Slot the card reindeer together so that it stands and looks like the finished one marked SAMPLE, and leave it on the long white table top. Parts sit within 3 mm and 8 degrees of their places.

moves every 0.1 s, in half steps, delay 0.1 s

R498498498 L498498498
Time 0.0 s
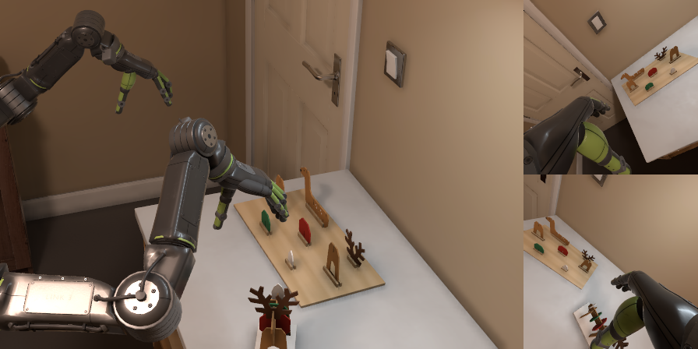C533 R496712543500600500592500538096t515488623i521606624m504606625r487607622l472604602e459701467 L434709650500600500408500461096t515512623i521394624m504394625r487393622l472396602e357711655

B502502502
B509508507
L500498500 B517516513
B526525519
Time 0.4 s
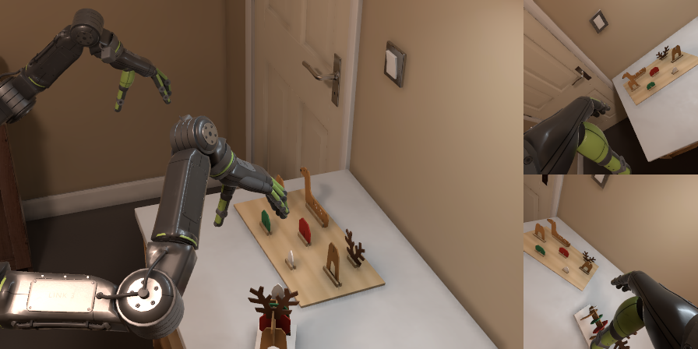C533 R498712549500600501592500540096t515488623i521606624m504606625r487607622l472604602e463701474 L434708655500600501409501459096t515512623i521394624m504394625r487393622l472396602e356711659

B533532525
B539538529
B542542532
B545545535
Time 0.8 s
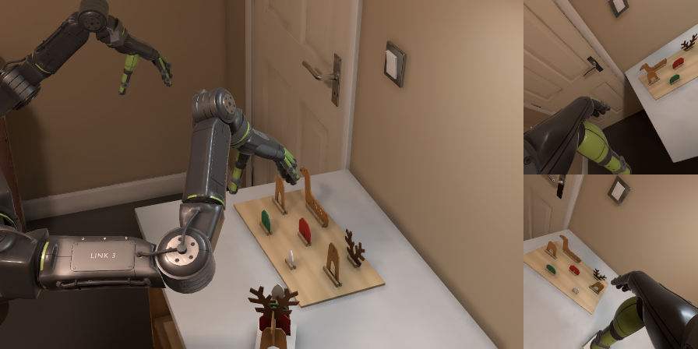C533 R505713589500600500587500549096t515488623i521606624m504606625r487607622l472604602e475701505 L431709688500600500413500450096t515512623i521394624m504394625r487393622l472396602e353711681

B546546536
B547546536
B544543534
B540540531
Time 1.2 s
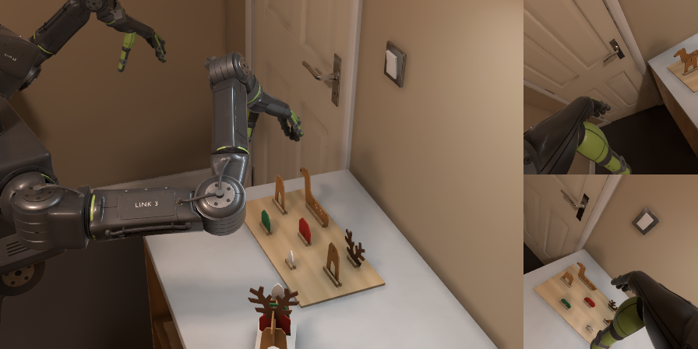C533 R507713631500600499581500558096t515488623i521606624m504606625r487607622l472604602e486701544 L423710722500600500419500441096t515512623i521394624m504394625r487393622l472396602e346711706

B535535527
B529528522
B522520517
B513512510
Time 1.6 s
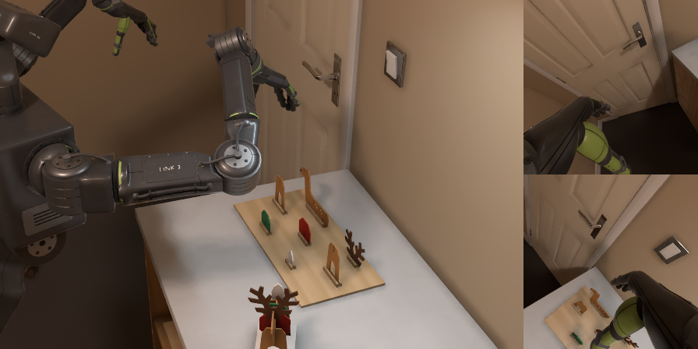C533 R505712654500600499578500563096t515488623i521606624m504606625r487607622l472604602e491701570 L416710740500600500423500437096t515512623i521394624m504394625r487393622l472396602e340711722

B505505504
hold
hold
hold
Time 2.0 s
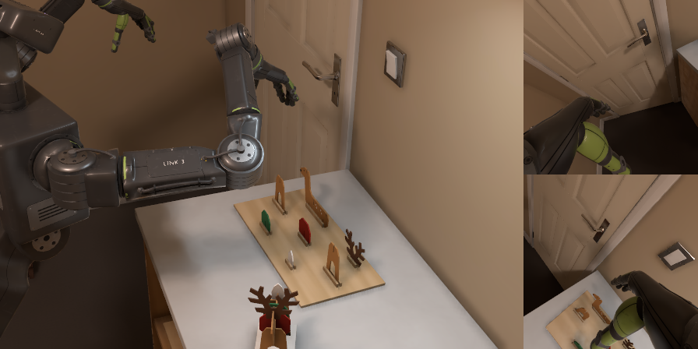C533 R505712655500600500578500563096t515488623i521606624m504606625r487607622l472604602e492701572 L416709740500600501423501436096t515512623i521394624m504394625r487393622l472396602e340711723

hold
hold
hold
hold
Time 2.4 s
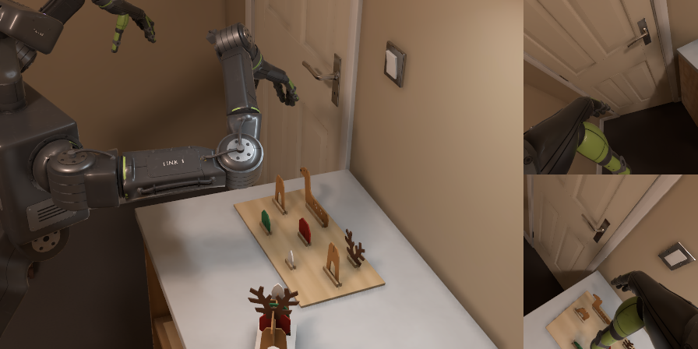C533 R506712656500600500578500563096t515488623i521606624m504606625r487607622l472604602e492701573 L416709741500600500423500436096t515512623i521394624m504394625r487393622l472396602e340711723

hold
hold
hold
R498500500502500502500
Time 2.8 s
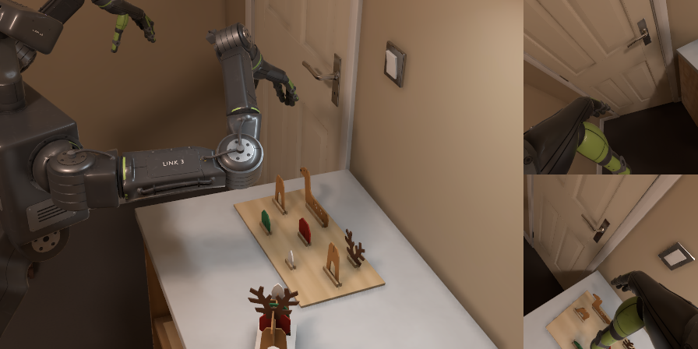C533 R505712656500600500578500563096t515488623i521606624m504606625r487607622l472604602e492701573 L416709741500600500423500436096t515512623i521394624m504394625r487393622l472396602e340711723

R494502506504500504500
R489506512508500506500
R485508517512500511500e500504498
R479510523517502517500e502504496
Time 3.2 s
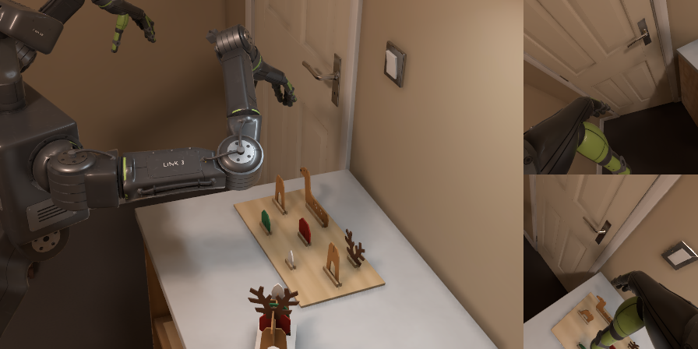C533 R503714659495600505577501563096t515488623i521606624m504606625r487607622l472604602e492702573 L416709741500600500423500436096t515512623i521394624m504394625r487393622l472396602e340711723

R475510529521504521500e502506498
R468514535523504527500e502510498
R462516540527504533500e502512496
R458510542530506539500e502512496
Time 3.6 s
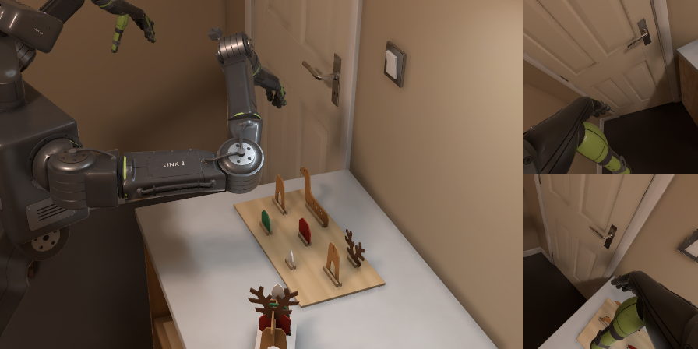C533 R496717668476595522579506562096t515488623i521606624m504606625r487607622l472604602e492704572 L416709741500600500423500436096t515512623i521394624m504394625r487393622l472396602e340711723

R452506544532510545500e500518498
R450502544532512551500e500518496
R448494546533514560500e500514496
R450492542533518568500e500520492
